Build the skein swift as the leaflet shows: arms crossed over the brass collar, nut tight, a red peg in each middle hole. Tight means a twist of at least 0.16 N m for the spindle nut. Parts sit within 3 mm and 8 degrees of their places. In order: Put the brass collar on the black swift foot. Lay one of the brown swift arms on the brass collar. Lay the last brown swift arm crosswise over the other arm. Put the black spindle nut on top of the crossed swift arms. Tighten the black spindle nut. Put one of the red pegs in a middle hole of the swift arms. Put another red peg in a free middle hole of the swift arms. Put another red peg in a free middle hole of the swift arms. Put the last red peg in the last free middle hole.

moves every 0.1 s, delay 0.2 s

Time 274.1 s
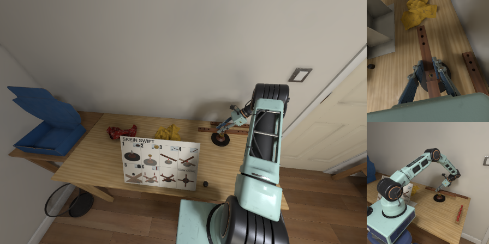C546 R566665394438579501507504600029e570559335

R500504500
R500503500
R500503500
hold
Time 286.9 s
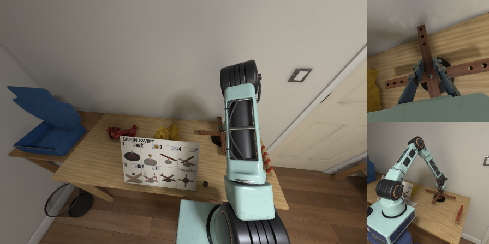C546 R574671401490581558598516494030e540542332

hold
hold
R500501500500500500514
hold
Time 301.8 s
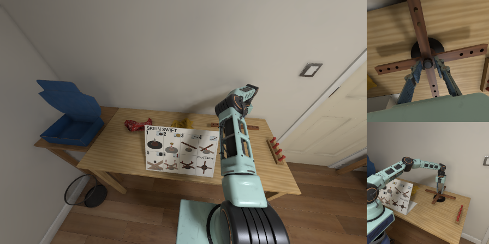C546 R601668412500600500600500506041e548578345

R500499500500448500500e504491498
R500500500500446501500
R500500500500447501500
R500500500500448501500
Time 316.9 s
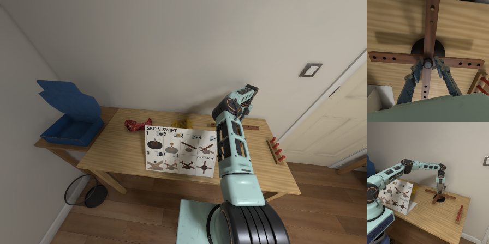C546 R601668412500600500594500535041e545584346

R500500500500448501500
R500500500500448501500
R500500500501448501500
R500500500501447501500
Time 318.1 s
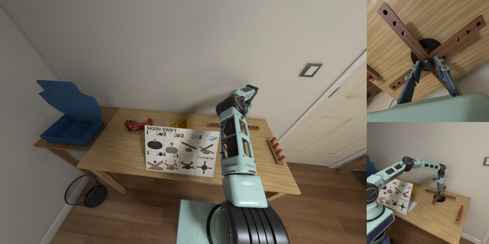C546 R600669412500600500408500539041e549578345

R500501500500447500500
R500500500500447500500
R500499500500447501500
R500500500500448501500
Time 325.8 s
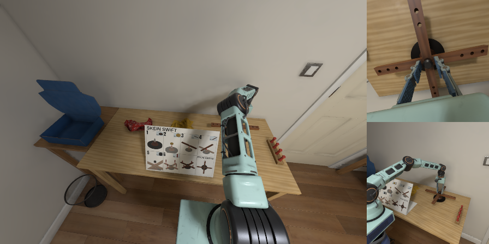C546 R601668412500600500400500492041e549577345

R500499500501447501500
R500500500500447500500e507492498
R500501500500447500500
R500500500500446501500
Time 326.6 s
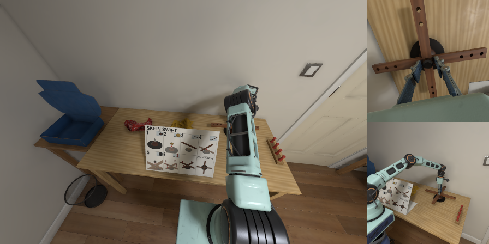C546 R600668412500600500508500400041e554571343

hold
hold
R500500500500500500460
hold
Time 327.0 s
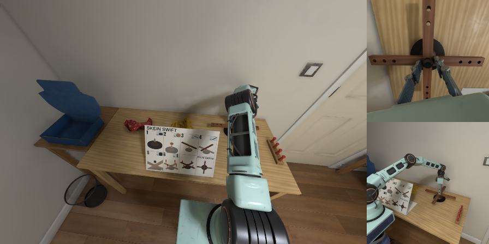C546 R600668412500600500520500402041e554571343

hold
hold
hold
hold
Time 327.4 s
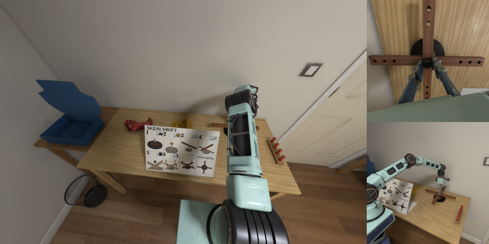C546 R600668412500600500520500402029e554571343

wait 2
R500500500500523500500
R500500500500546500500
R500500500499554499500
R500500500499555499500
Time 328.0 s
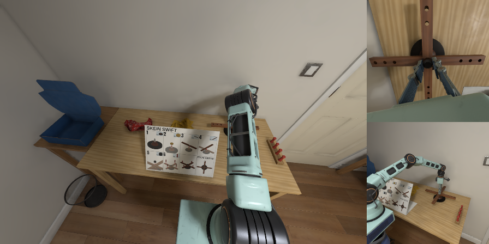C546 R600668412500600500507500400028e554571343

R500500500500555499500
R500500500500555499500
R500500500499554499500
R500500500499554499500
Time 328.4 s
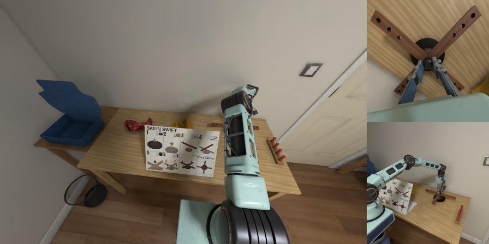C546 R600668412499600500431500427028e552574344

R500500500500555498500
R500500500500554498500
R500500500499554499500
R500500500499554499500
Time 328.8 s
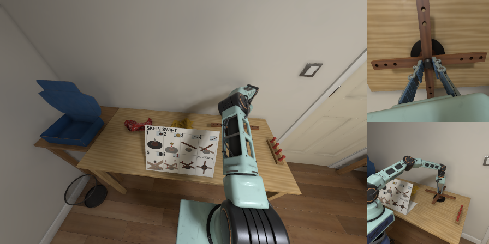C546 R600668412499600500400499501028e550576345

R500500500500555498500
R500500500500554498500
R500500500499554499500
R500500500499555499500
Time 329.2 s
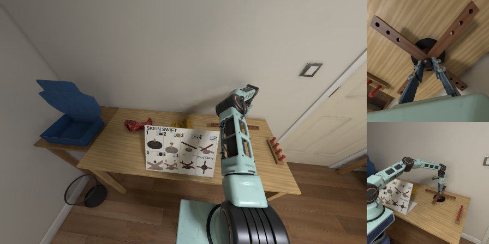C546 R600668412499600501433499574028e548578345

R500500500499554499500
R500500500499555499500
R500500500499555499500
R500500500499551499500
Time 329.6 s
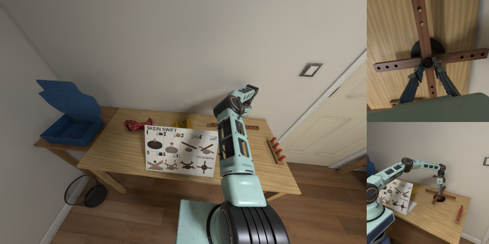C546 R601668412500600501507499600028e546580345

R500500500499531499500
R500500500500511500500
hold
hold
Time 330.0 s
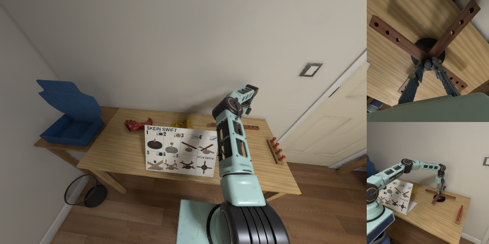C546 R601668412500600500568500573028e546582346

R500500500500507500500
R500500500500514500500
R500500500500517500500
R500500500500517500500
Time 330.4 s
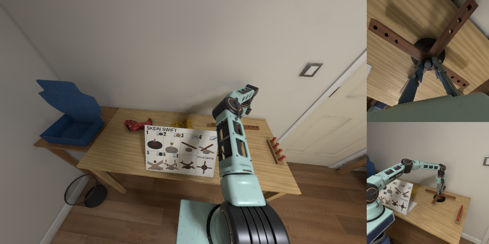C546 R601668412500600500573500569028e546582346

R500500500500517500500
R500500500500516499500
R500500500500516499500
R500500500500517500500
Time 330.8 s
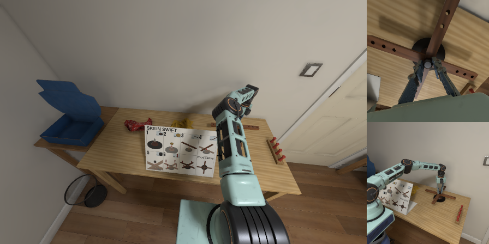C546 R601668412500600500588500548028e545583346

R500500500500517500500
R500500500500517500500
R500500500500517500500
R500500500500517499500
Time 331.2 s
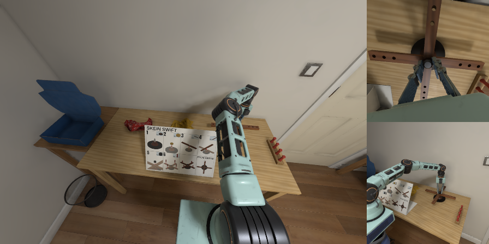C546 R600668412500600500597500525028e545583346

R500500500500500500500
hold
hold
hold
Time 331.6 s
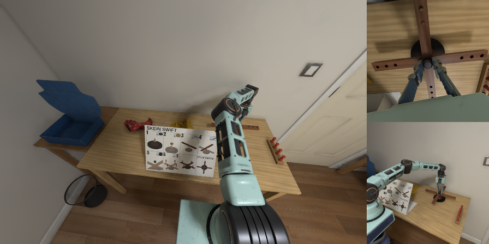C546 R601668412500600500600500509028e545584346

hold
R500500500500500500500
R500500500500505500500
R500500500500510500500
R500500500500512500500
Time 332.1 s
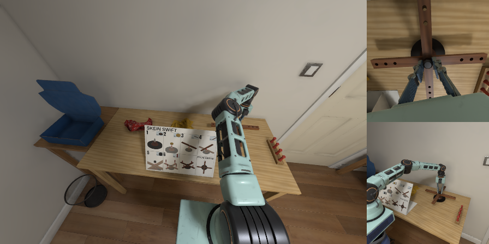C546 R600668412500600500599500511028e545584346

R500500500500513500500
R500500500500514500500
R500500500500513500500
R500500500500508500500
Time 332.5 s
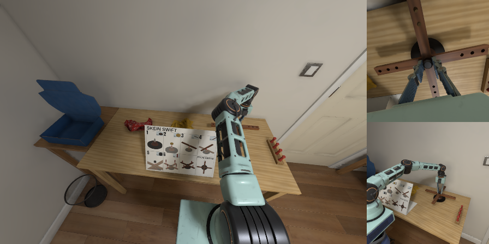C546 R601668412499600501600501494028e545584346

hold
hold
R500500500500501500518
hold
hold
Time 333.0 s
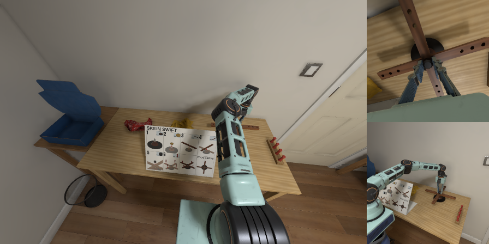C546 R601668412499600501599501485028e545584346

hold
hold
hold
R500492500
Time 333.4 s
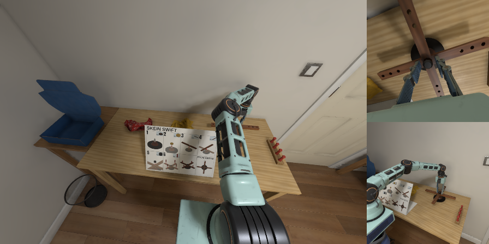C546 R601668412499600501599501484046e545584346

R501483498500500500490
R505479492502503499500
R512481483505506498500
R521489471508510497500
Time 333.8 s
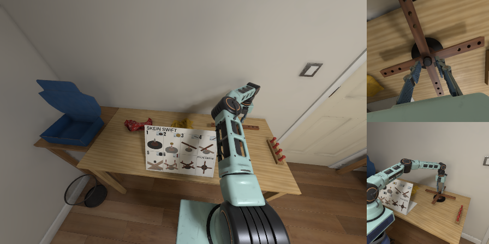C546 R601664412500600501599501484042e544582346

R527497460511513497500
R531502454513515495500
R531502453513515494500
R532502451512515493500e492483495
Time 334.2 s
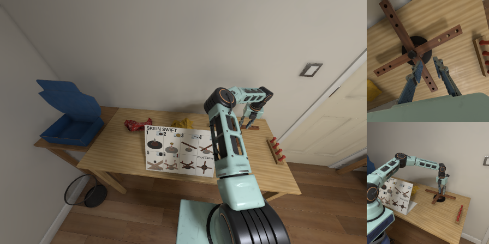C546 R611660398504599516595501468036e535571344

R533501452511515493500e497488496
R533502451511516492500e500491497
R533502451511516491500e502496499
R532502452511516490500e505502501
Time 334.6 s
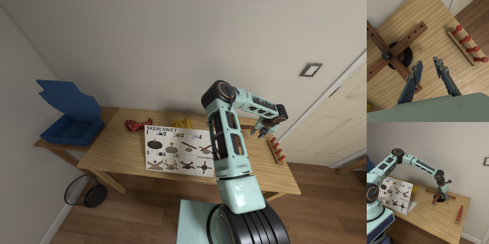C546 R625661377519593532585500447036e532563342

R533502452510516490500e507508503
R532502454509515490500e509517505
R530503458508514490500e507524507
R527507465506512491500e508528507
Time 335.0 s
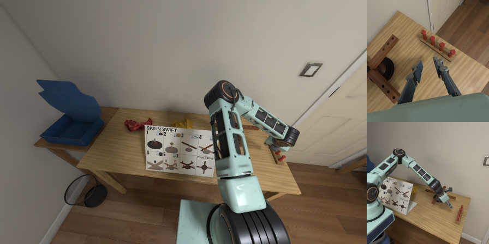C546 R640662356540583539570500428036e534563342

R521510476505509493500e510526505
R514511488e507520504
R508510497501502498500
R503506502
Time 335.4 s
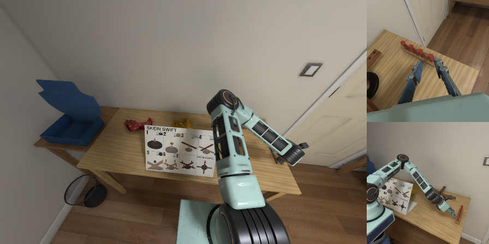C546 R650665343555574539558500418036e538574345

hold
R500500500
hold
R500502500
R503507502
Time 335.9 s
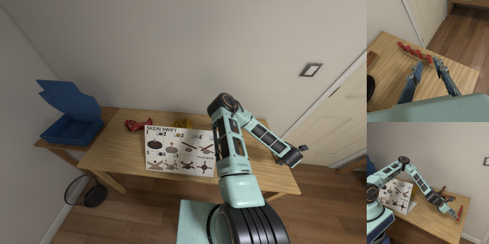C546 R652668343556573539557500418036e540578345

R506513503
R509520504
R510523504e511521501
R509521504e508520501
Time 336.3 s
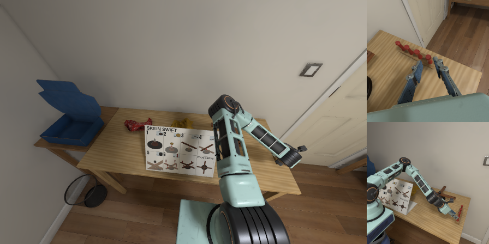C546 R654672344556573539557500418036e541580346

R507516504e508513500
R504511503e504509500
R503508501e503506500
Re501504500
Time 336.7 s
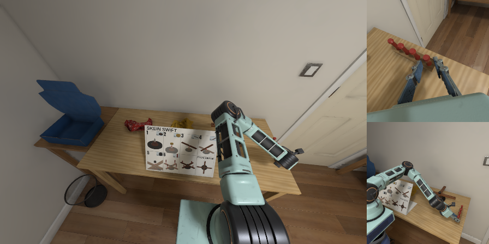C546 R657680346556573539557500418036e545587346

R501500500500500501500
hold
hold
R500500500500500500464
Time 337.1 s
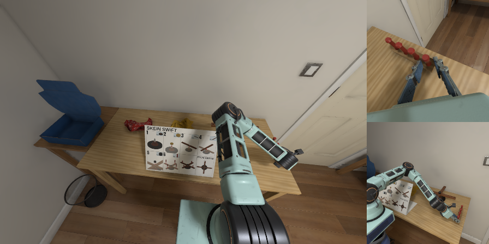C546 R658681346556573539557500418036e546589346

hold
hold
hold
hold
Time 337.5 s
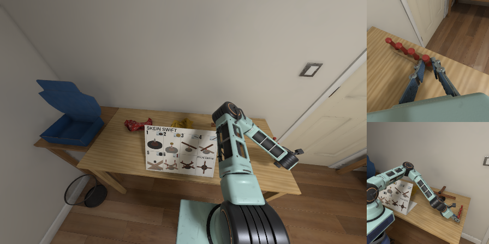C546 R658681346556573539557500418018e547589346

hold
hold
hold
R500491500
R499481500
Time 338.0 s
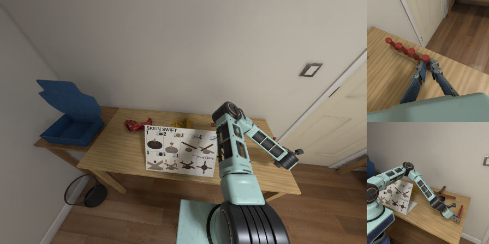C546 R658681346556573539557500418014e547589346

R495473500e490479500
R489470502
R477473513500498500500
R468480525500496499500e463479497
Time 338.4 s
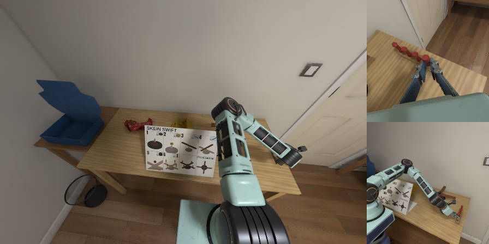C546 R656673346556574539557500418014e545583346

R465485539500495499500e461482495
R468487549500494500500e468482493
R472488554500493501500e474482493
R473489555500492500500e480484493
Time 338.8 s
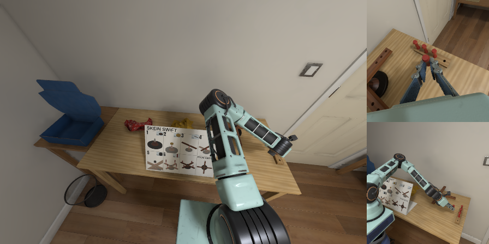C546 R643664359554573542562500421014e531573344

R473490555500491500500e484486494
R474491555500491500500e489487494
R475491555501491500500e493489495
R474491555501491500500e496491496
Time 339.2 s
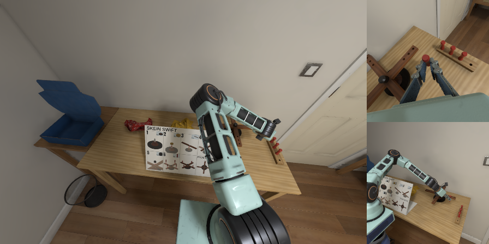C546 R631659382548573548571500430014e522566341

R474492556500490500500e499494498
R475494556500488500500e503498500
R475495555501487501500e507502502
R475497556501485501500e509507504
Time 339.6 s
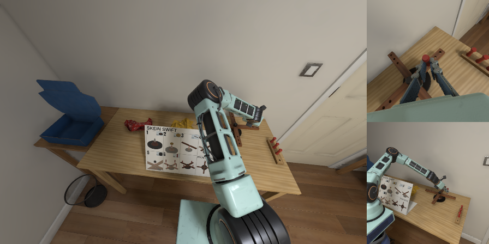C546 R619655406541573554580499440014e520561339

R475500555500483500500e513511506
R477503552500483500500e515515507
R481507543501485501500
R485512532501488501500
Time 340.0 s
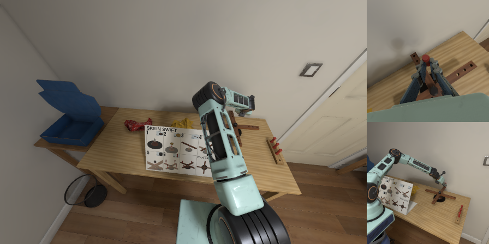C546 R608654430527574562592499460014e524564341

R492514518501493500500
R497513507
R500507501
hold
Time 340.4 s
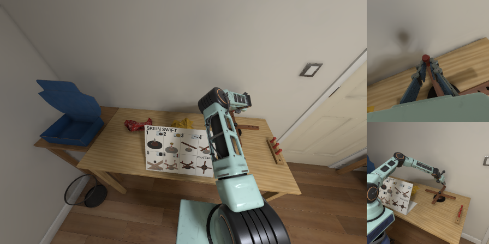C546 R602659442518573566596500474014e530571343

hold
hold
R500505499
R499508499
R500508499
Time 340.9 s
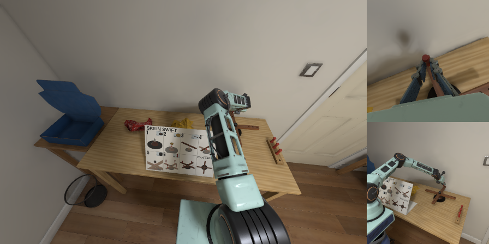C546 R603660443518573566596500474014e530572344

R500506499
R500505500
R500504500
R500505500
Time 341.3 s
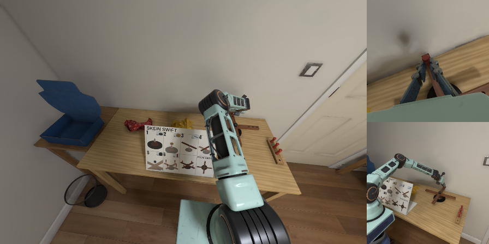C546 R602663442518573566596500474014e531574344

R500507500
R500508500
R500507500
hold
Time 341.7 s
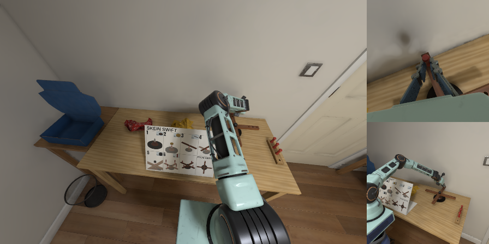C546 R602665442518573566596500474014e531575345

hold
hold
R500500500500500500520
hold
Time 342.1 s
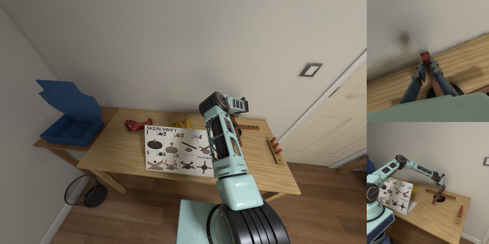C546 R602667442518573566596500474014e531576345

hold
hold
hold
hold
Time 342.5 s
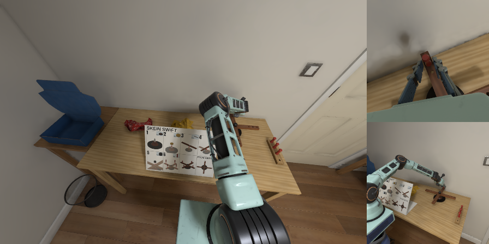C546 R602667442518573566596500474034e531576345

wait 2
R499492497e495496499
R499483493e492488497
R499476487e491480495
R503474481499502500503e490477494
